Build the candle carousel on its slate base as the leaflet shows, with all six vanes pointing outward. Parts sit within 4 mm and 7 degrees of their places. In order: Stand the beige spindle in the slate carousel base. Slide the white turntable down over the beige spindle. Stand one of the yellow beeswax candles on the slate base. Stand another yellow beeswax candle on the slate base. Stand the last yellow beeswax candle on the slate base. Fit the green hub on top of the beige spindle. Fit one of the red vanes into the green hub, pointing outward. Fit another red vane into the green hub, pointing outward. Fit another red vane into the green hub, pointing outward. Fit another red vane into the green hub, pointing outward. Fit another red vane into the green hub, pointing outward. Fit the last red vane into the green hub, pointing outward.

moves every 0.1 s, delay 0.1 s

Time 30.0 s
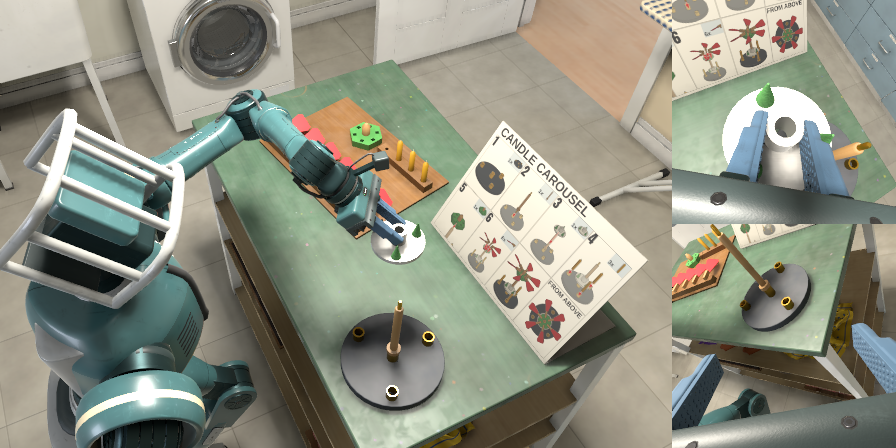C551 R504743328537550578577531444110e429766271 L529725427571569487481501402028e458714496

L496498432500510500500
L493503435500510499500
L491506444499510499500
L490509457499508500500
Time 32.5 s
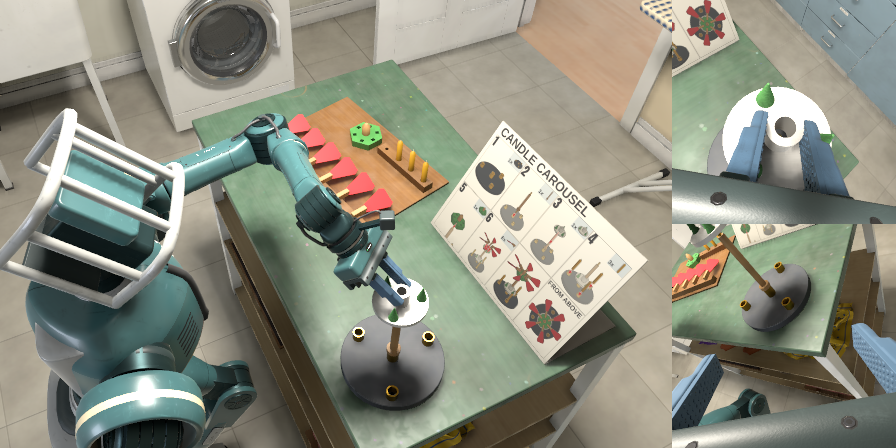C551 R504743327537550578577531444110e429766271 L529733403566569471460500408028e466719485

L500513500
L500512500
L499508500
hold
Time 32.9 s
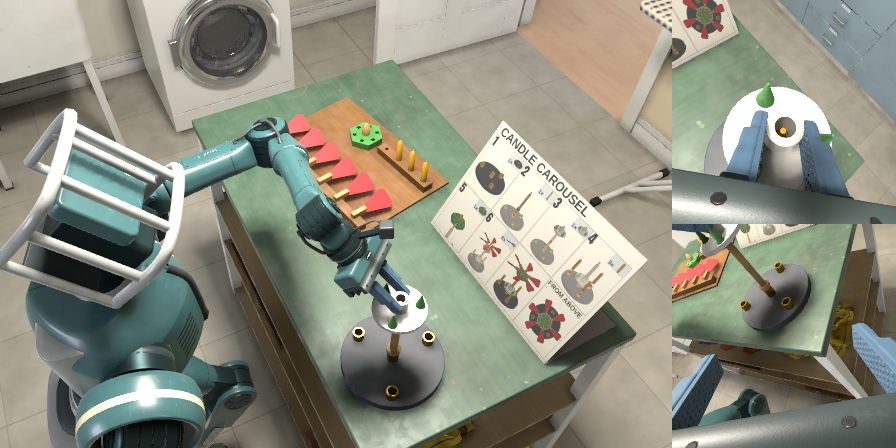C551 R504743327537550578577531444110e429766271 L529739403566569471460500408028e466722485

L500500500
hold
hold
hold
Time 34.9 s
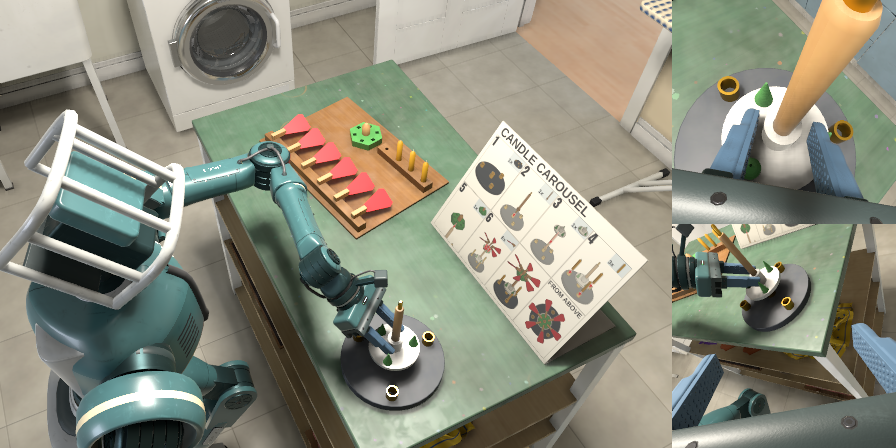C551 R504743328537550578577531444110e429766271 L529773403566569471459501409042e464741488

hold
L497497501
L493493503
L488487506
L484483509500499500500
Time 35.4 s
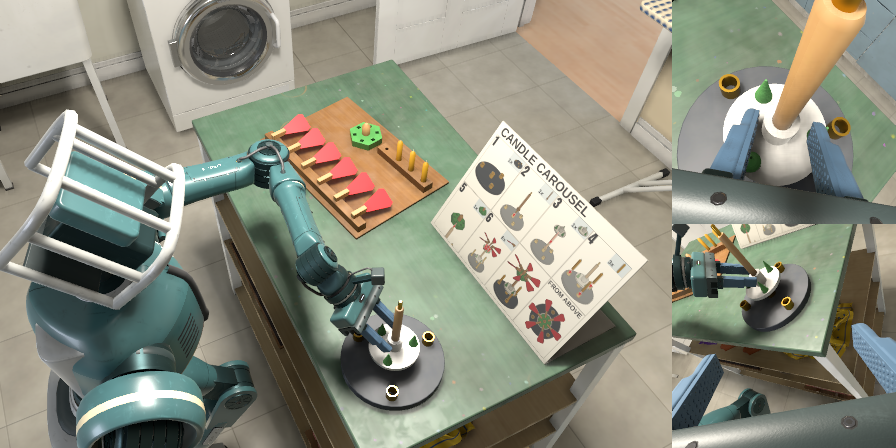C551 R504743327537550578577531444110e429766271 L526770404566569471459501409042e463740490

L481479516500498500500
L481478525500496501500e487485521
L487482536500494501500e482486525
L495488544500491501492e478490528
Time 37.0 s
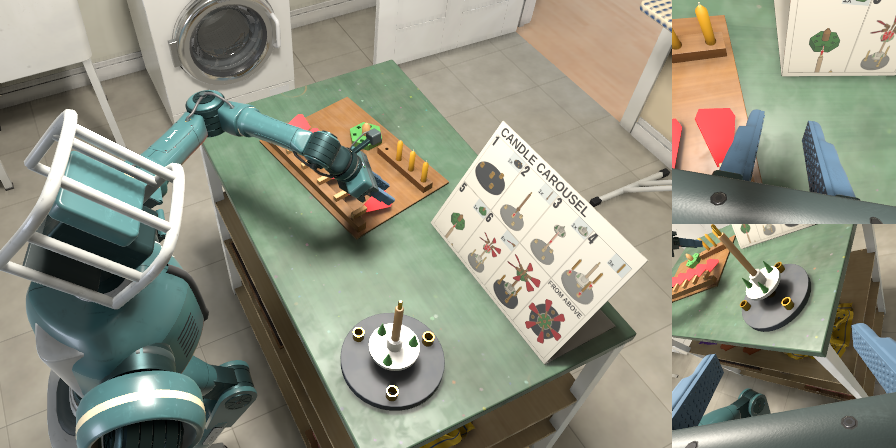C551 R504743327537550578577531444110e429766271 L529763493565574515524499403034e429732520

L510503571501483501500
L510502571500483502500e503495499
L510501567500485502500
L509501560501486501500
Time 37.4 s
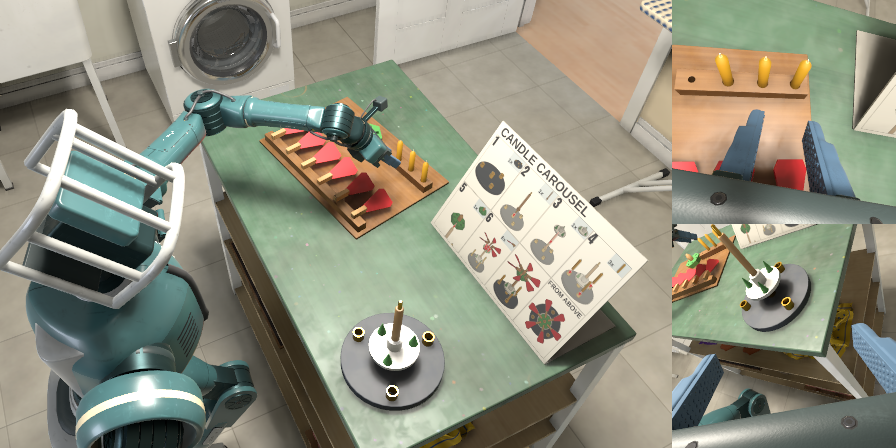C551 R504743328537550578577531444110e429766271 L533764522557576530547499412034e428732520

L507501546501489501500
L505500533501492500500
L503500516500496500500
L501500505
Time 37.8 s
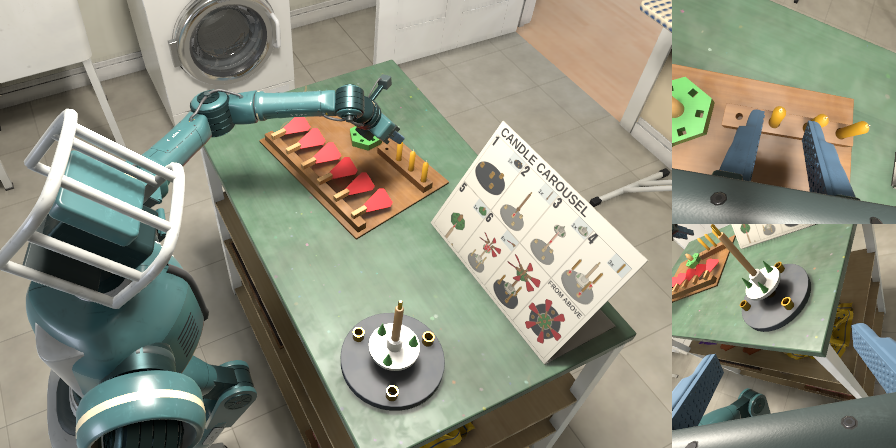C551 R504743328537550578577531444110e429766271 L535764540552577538559500419034e432731518

hold
hold
L503509502
L507520505501500500500
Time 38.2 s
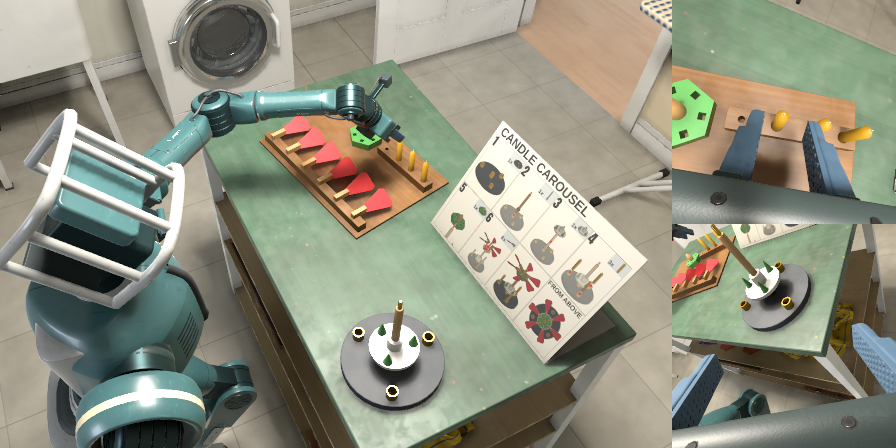C551 R504743327537550578577531444110e429766271 L535764540552577538559500419034e432731518

L510530506
L511532506
L509529506
L507522505
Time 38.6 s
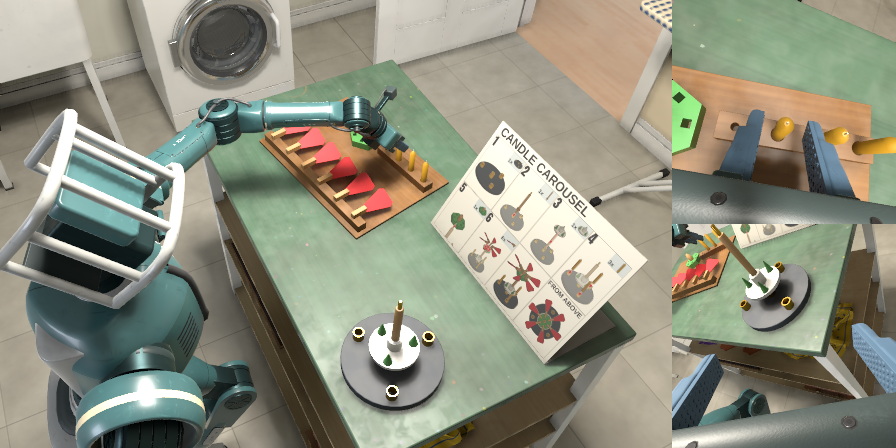C551 R504743327537550578577531444110e429766271 L539776543551577539559501419034e435735516

L504512503
L502506501
hold
hold
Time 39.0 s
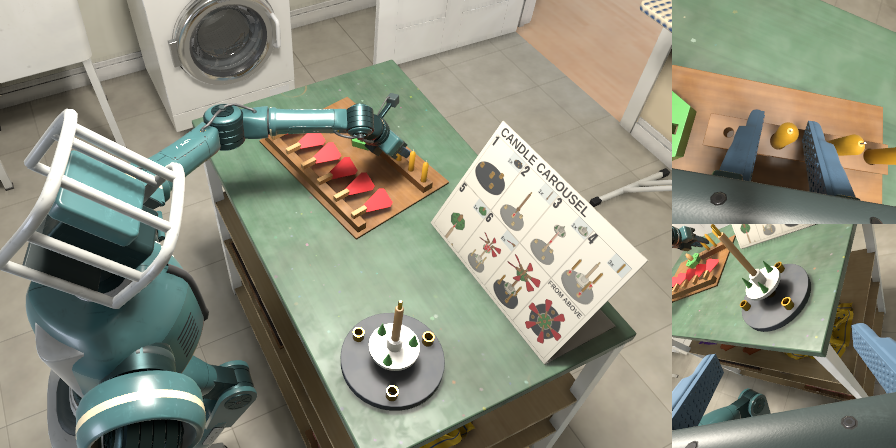C551 R504743327537550578577531444110e429766271 L540781544551577539559501419034e438738515

L500499500500500500466
hold
hold
hold
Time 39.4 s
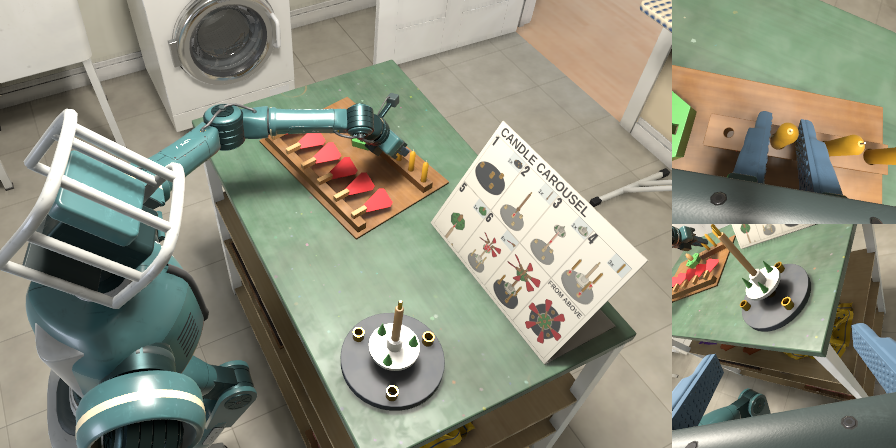C551 R504743327537550578577531444110e429766271 L540781544551577539559501419017e438738515

hold
hold
hold
L500497500
L500494500
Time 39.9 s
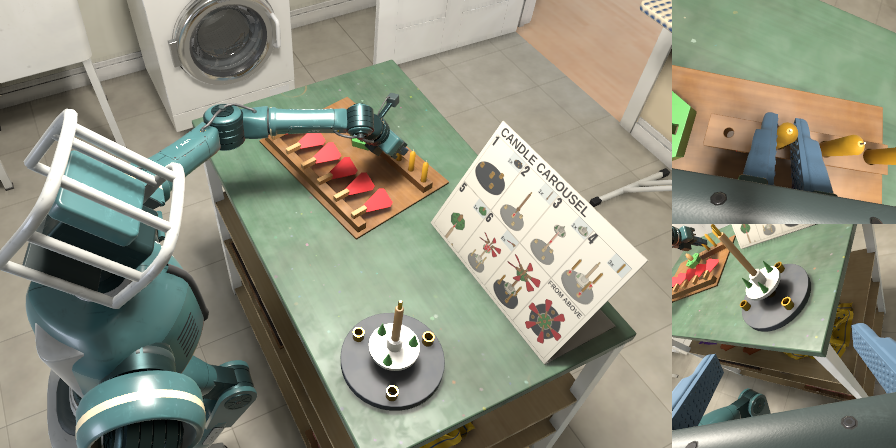C551 R504743327537550578577531444110e429766271 L540781544551577539559501419013e438738515

L500489500
L500485500
L500479500
L500477500
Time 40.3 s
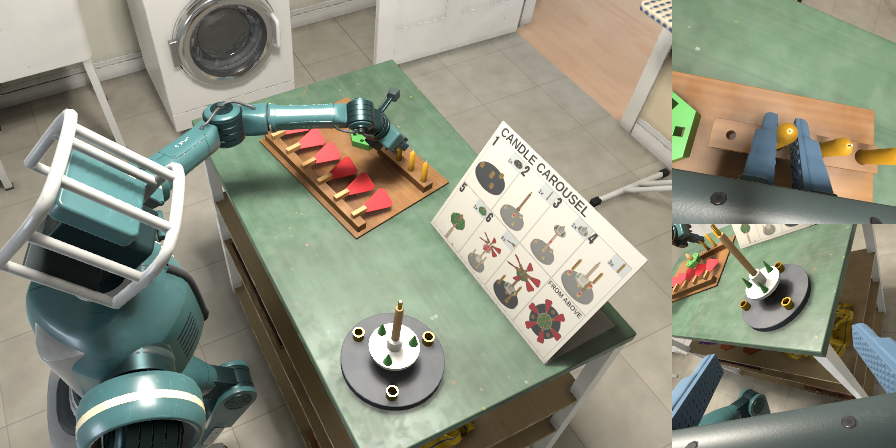C551 R504743328537550578577531444110e429766271 L540776544552577539559501419013e438736515

L500484500
hold
hold
hold
L501484497500501500500
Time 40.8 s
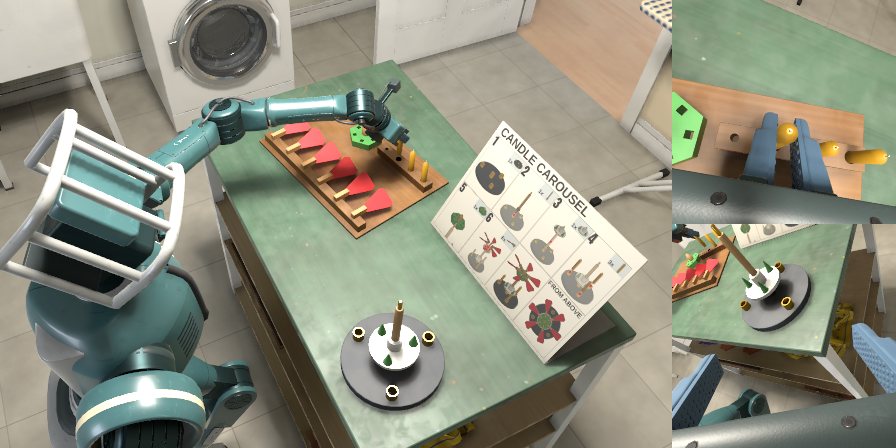C551 R504743328537550578577531444110e429766271 L540771544551577539559501419013e438734515

L501469492500503500500
L503462480500507500500
L504467469500512500500
L506475451500519500500
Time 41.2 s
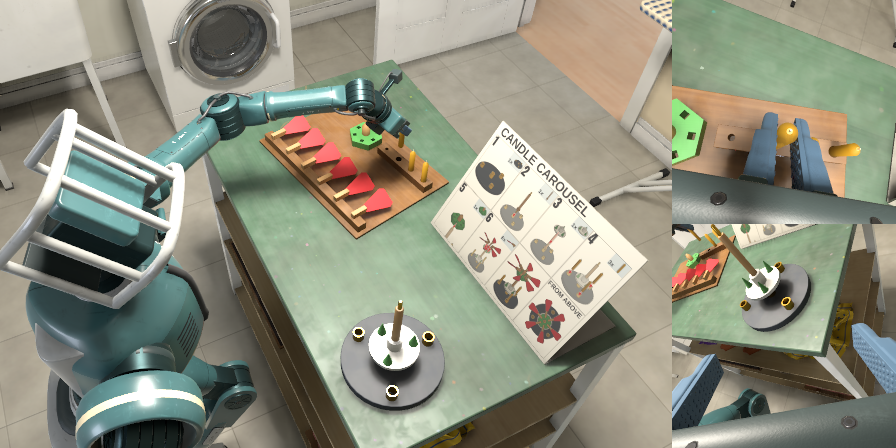C551 R504743327537550578577531444110e429766271 L541759539554576535553501415013e438729515

L507483438500524501500e500493501
L508491428500527501500
L508497426500527500500
L508504425499528500500
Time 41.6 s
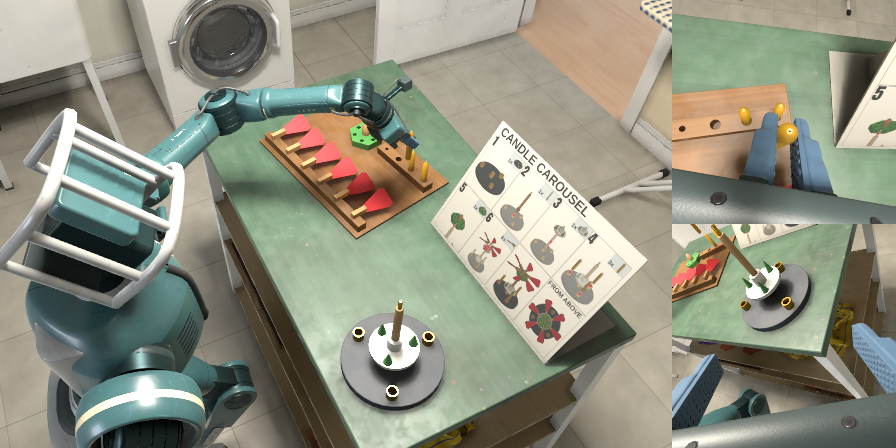C551 R504743327537550578577531444110e429766271 L544753517561577518527502404013e438727515

L507505427499528500500
L506507427499528500500
L506509427499527500500
L506510427499527500500
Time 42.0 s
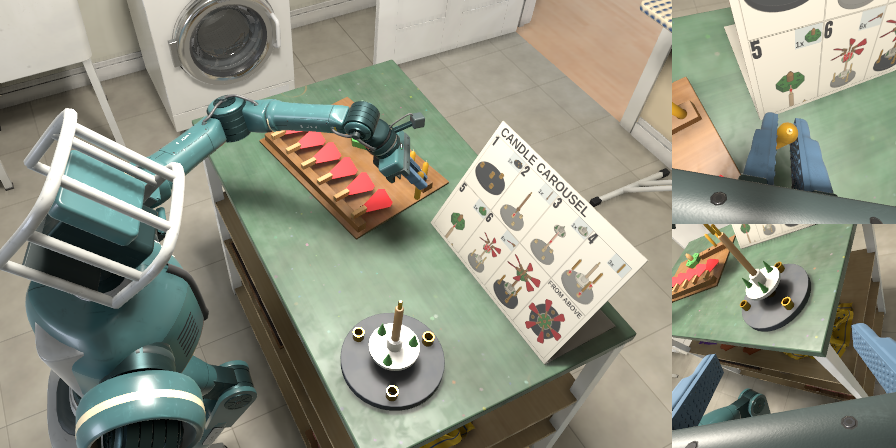C551 R504743327537550578577531444110e429766271 L548755482563577489482501402013e445731510

L505511427500528500500
L504512427500528500500
L504512428500527500500
L504513428499527500500
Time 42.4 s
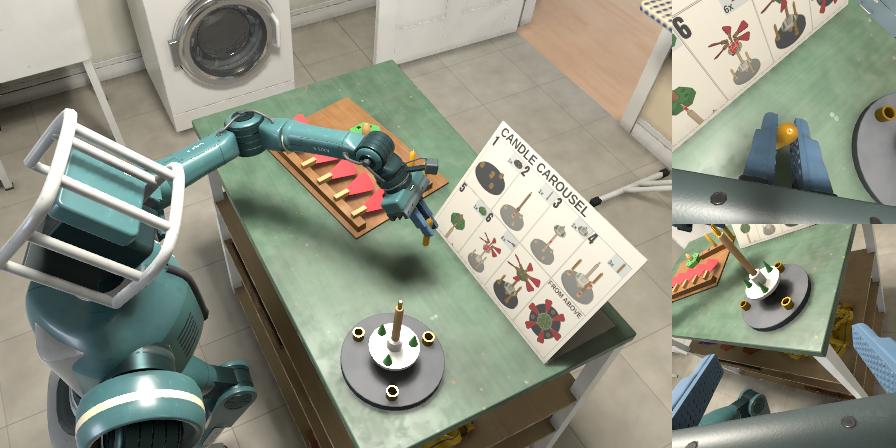C551 R504743328537550578577531444110e429766271 L550759456556577469449501414013e453733503

L504514430499527500500
L503513434500526500500
L502511441500523499500
L501510453500518499500
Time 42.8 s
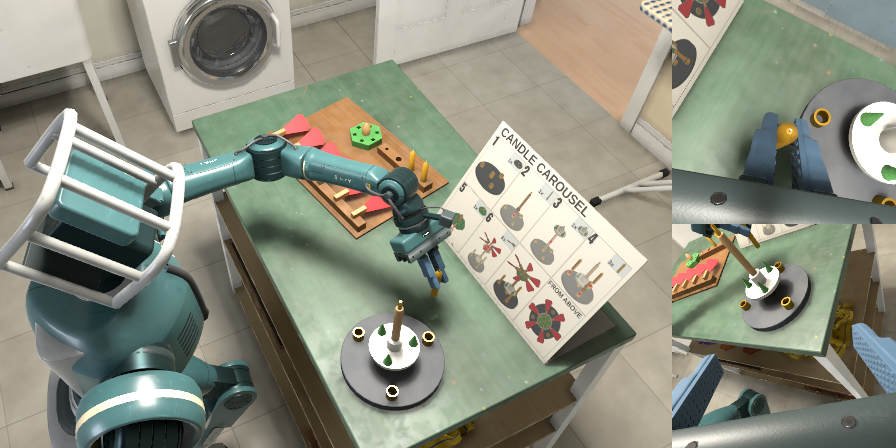C551 R504743328537550578577531444110e429766271 L552765427539577450421501439013e465737487

L501507467500512500500
L501503484500506500500
hold
hold
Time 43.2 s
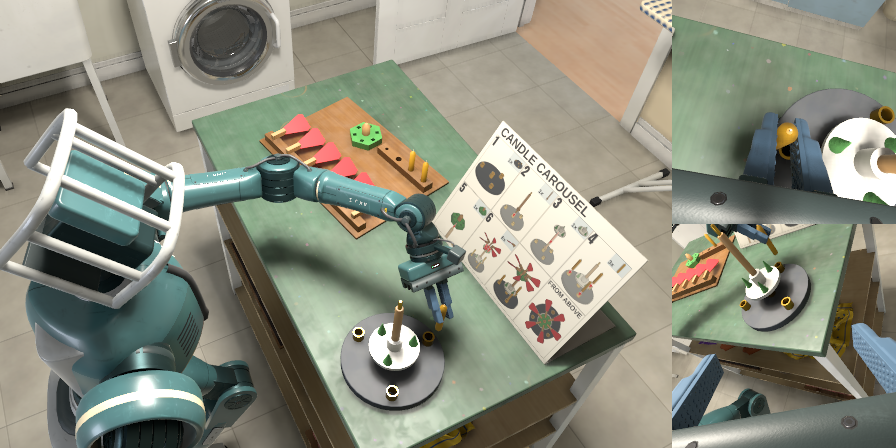C551 R504743327537550578577531444110e429766271 L553768412529577443410501456013e470738475

hold
hold
L496504499
L491507498
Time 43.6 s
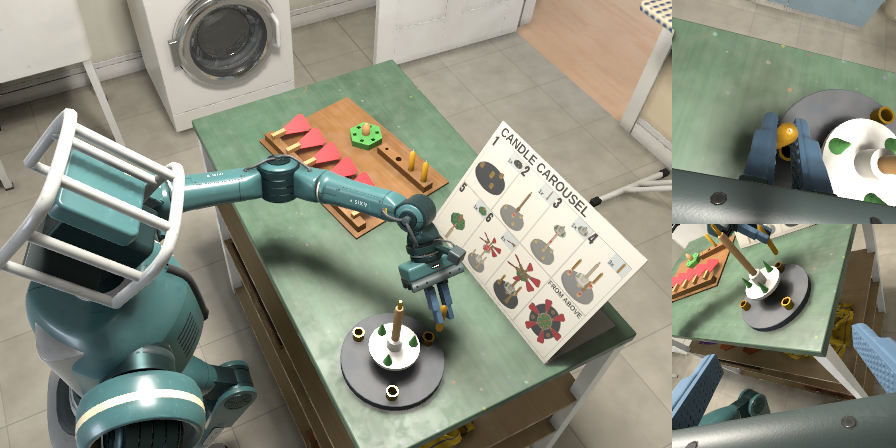C551 R504743327537550578577531444110e429766271 L553768412529577443410501456013e470738476

L489508498
L490505498499501500500
L493504498
L496503499
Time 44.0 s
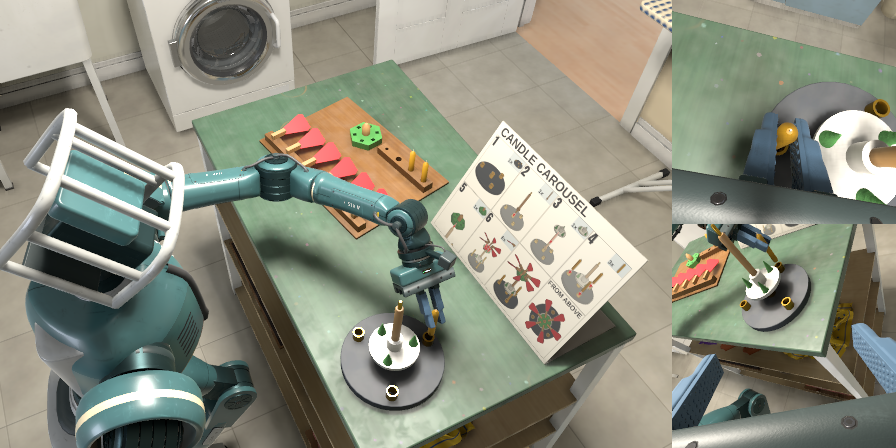C551 R504743327537550578577531444110e429766271 L548771411529576442410501456013e468740479

L498504499
L499506500
L500507500
L500507500
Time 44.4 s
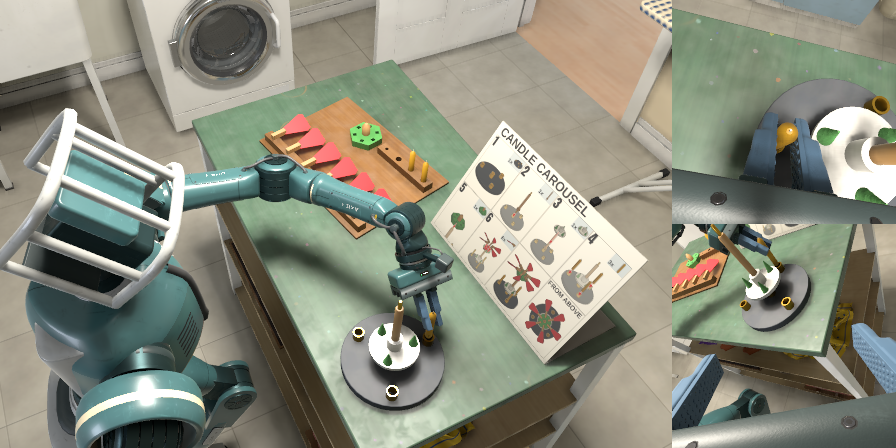C551 R504743327537550578577531444110e429766271 L548773411529576442410501456013e468742480

L500507499
L500506500
L500505500
hold
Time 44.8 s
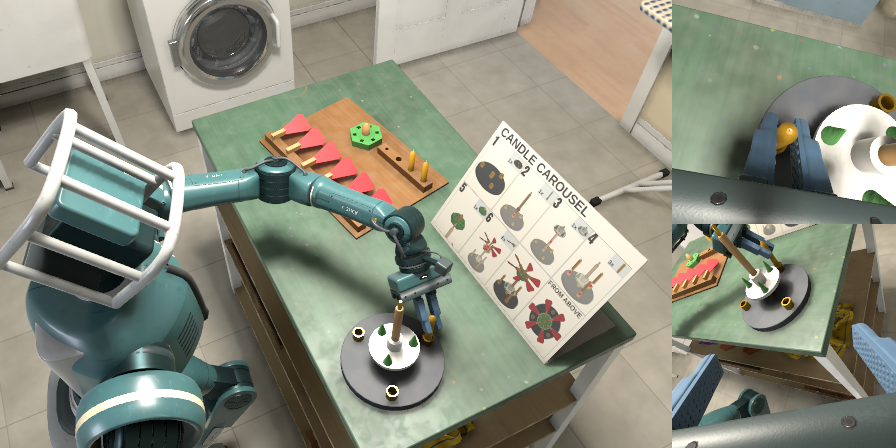C551 R504743327537550578577531444110e429766271 L548775411529576442410501456013e467743479

hold
hold
L500503500
L500506500
L499507500
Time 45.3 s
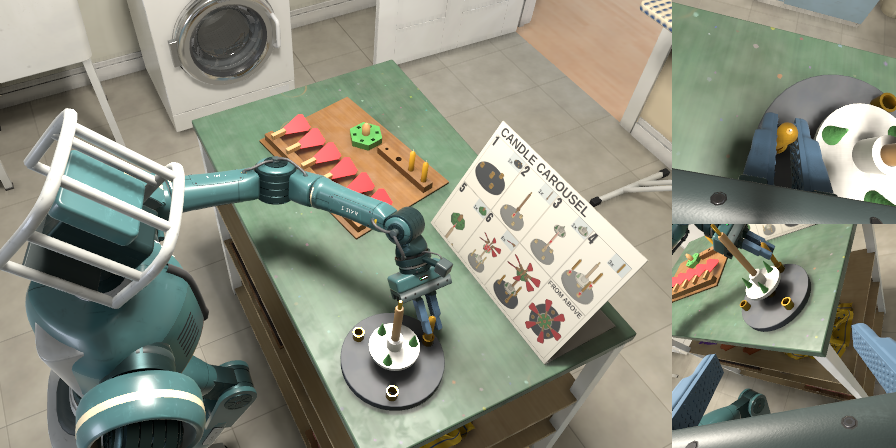C551 R504743327537550578577531444110e429766271 L548776411529576442410501456012e467744479

L499505500
hold
L500502500500500501513
hold
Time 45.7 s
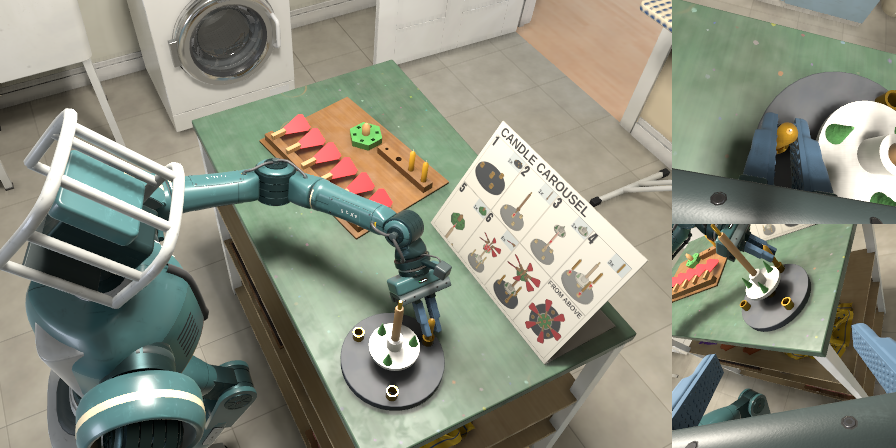C551 R504743327537550578577531444110e429766271 L548778411529576442410501456012e467744479

hold
hold
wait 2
L498496503
L497492506
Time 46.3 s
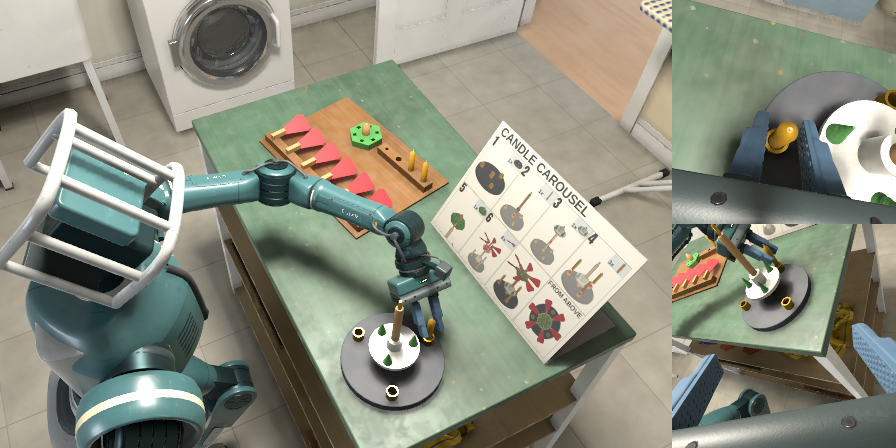C551 R504743327537550578577531444110e429766271 L548778411528576442410500456025e467744479

L495486511
L493482516
L492476525500497500500
L492474535500493500500
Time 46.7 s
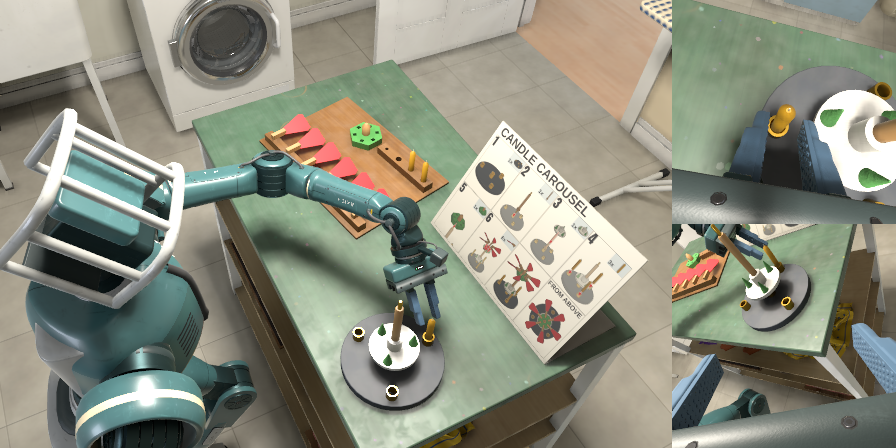C551 R504743327537550578577531444110e429766271 L545772416529576442410501456025e466742483

L494479546500487500500
L496487555500482500508
L500494562500477500500
L502498567500473501500
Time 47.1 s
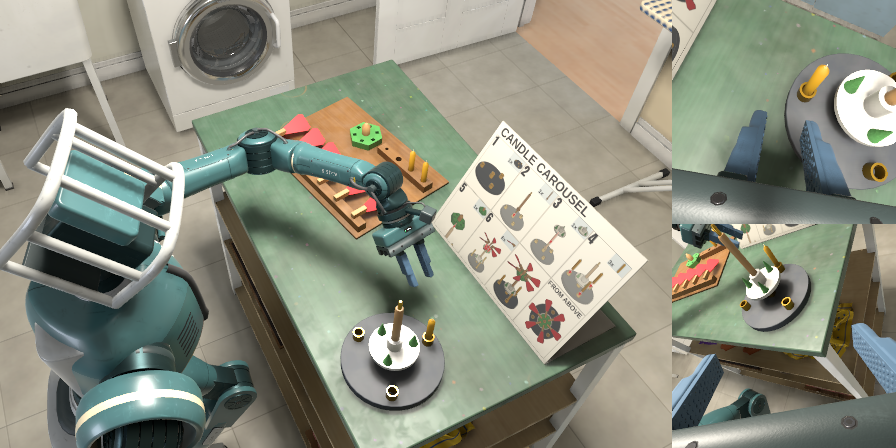C551 R504743327537550578577531444110e429766271 L543764436540576450421501438033e458739497

L502501571500471501500e469493531
L502501573500470500500
L502501575500470500500
L502501575500469500500
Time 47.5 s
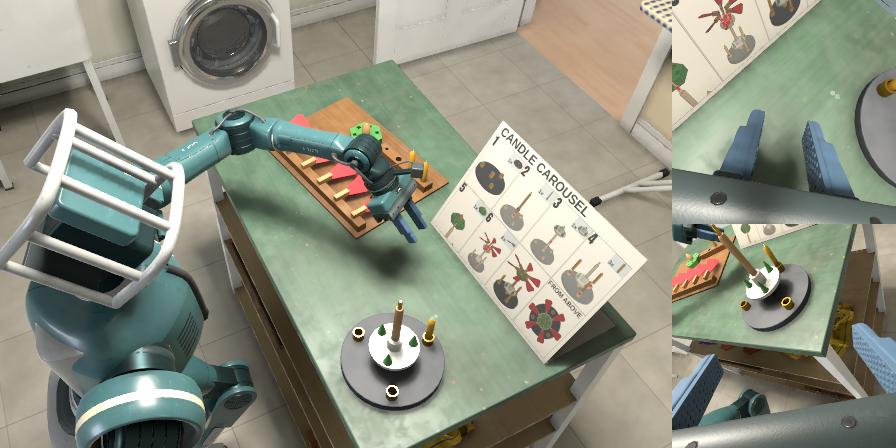C551 R504743327537550578577531444110e429766271 L543764466557576470454500411034e445736509

L501501575500469501500
L500500575500469501500
L500500576501469500500
L499501575501470500500
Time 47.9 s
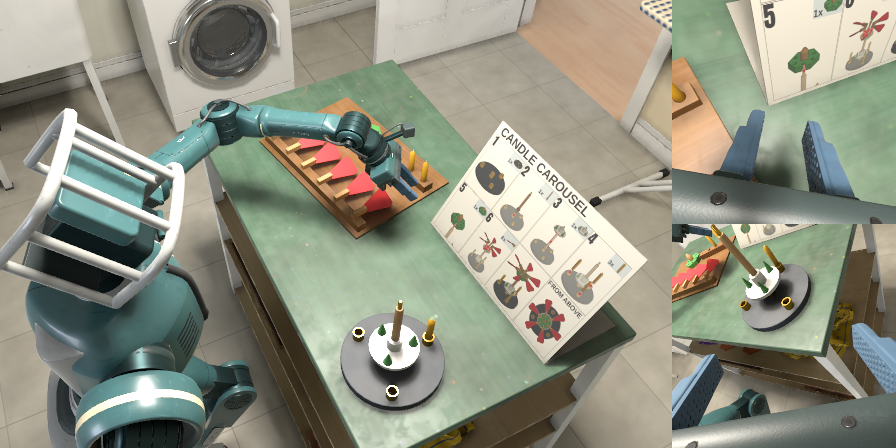C551 R504743327537550578577531444110e429766271 L543764497564577497496500400034e437735515

L499501570500472500500
L499500564500474500500
L499500549501479500500
L499500536501485500500
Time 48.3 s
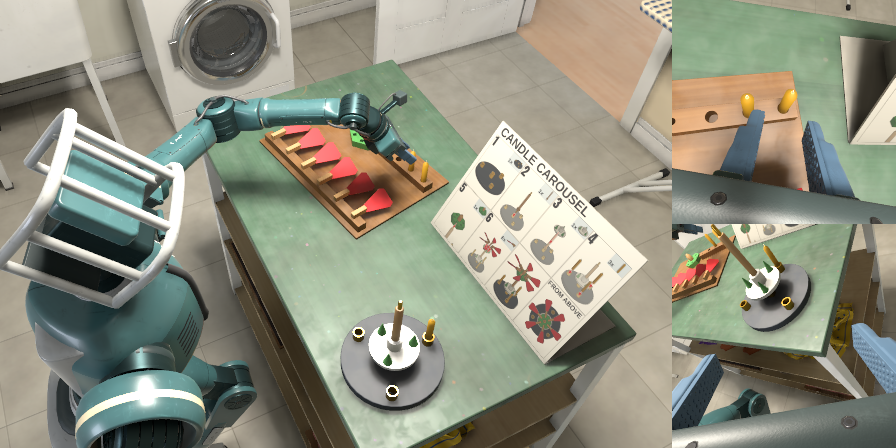C551 R504743328537550578577531444110e429766271 L542764525560577522535500406034e435734517

L499500519501492500500
L500500506
hold
hold
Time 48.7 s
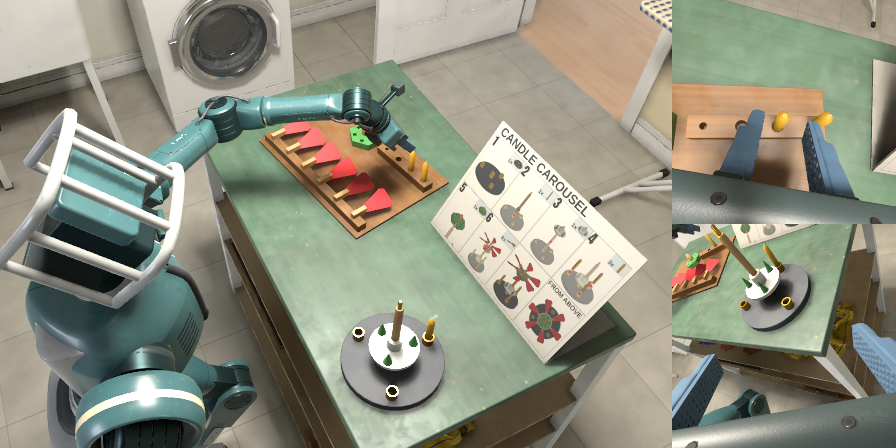C551 R504743327537550578577531444110e429766271 L542764532558577529544500410034e436733516

L503509501
L507519502e505503497
L511530504500500501500
L512532504
